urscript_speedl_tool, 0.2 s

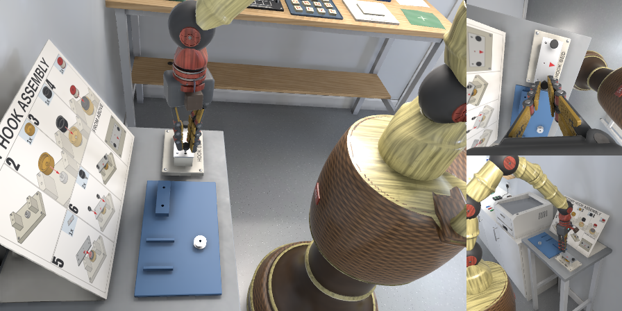R -32 567 583, 0 100 0, 94 0 35, 16. Camera 658, 10 71 69, 99 -13 0

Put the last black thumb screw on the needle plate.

speedl(in_tool([0.004, 0.003, 0.005, 0.00, 0.00, 0.00]), a=5)
rq_move(231)
